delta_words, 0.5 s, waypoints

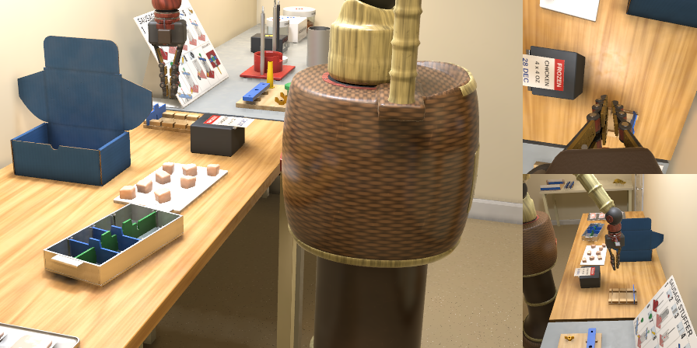R -235 537 2056, 1 100 0, -100 1 9, 8. Camera 673, 0 35 94, 100 -1 0

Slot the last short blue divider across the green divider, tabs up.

R left 46 down 10 away 114 cw 11 open 1
